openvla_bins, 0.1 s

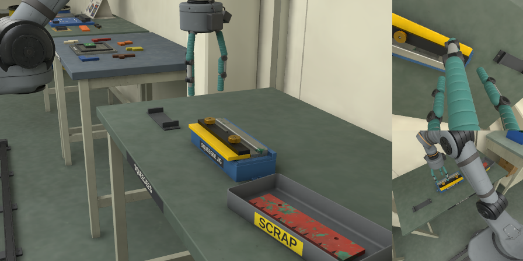R 12 -109 1150, 1 94 35, -100 1 0, 79. Base. Camera 467, 0 -94 -35

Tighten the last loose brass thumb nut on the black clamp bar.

121 123 121 128 128 128 163 128 128 128
